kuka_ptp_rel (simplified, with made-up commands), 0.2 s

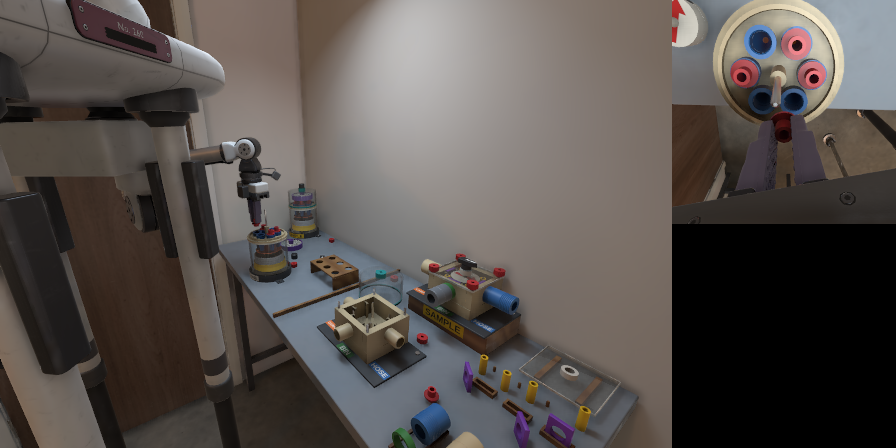R joints -52 96 74 136 74 97 129, 548 -92 210, 0 0 -100, -56 -83 1, 14. Torso joints 672. Base. Camera -359 -485 491, 94 13 -31, 13 -99 -2

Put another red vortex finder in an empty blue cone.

PTP_REL {A1 -0.89, A2 -1.15, A3 1.52, A4 -1.63, A5 2.01, A6 -0.28, A7 2.30}
GRIP(9.8)
